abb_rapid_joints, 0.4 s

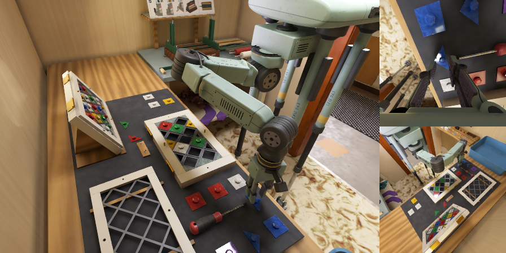R joints 7 106 -93 115 -77 81 32, 503 344 56, 0 0 -100, 97 -26 0, 29. Torso joints 618. Base. Camera 887 592 622, -38 -69 -61, -89 46 3
MoveAbsJ [7.0,105.5,-93.0,115.4,-76.9,80.8,31.9], vmax, fine, tool0;
g_MoveTo 29.0;
Set_torso [618.4];
Set_base [0.0,0.0,0.0];

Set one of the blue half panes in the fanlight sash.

MoveAbsJ [7.0,105.3,-93.3,115.6,-77.4,80.4,32.1], vmax, fine, tool0;
Set_base [-0.1,-0.1,0.0];
